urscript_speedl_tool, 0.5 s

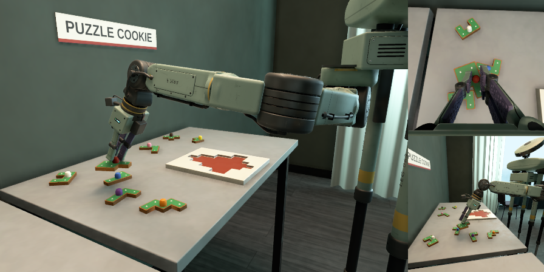R -250 232 749, -45 87 22, 46 1 89, 17. Base. Camera 336, 0 24 97, 100 0 0

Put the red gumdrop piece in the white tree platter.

speedl(in_tool([-0.144, 0.193, -0.086, 0.46, -0.01, -0.80]), a=5)
rq_move(227)
set_base([0.000, 0.000, 0.000])
